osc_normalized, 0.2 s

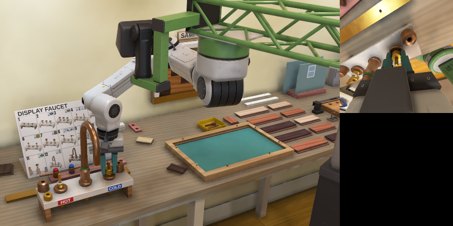R 643 155 900, 0 0 -100, -58 -81 0, 26. Base. Camera -320 948 1670, 60 -68 -41, -74 -67 3

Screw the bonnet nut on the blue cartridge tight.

[0.000, 0.001, -0.002, 0.000, 0.000, -0.567, 0.24, 0.000, 0.000, 0.000]
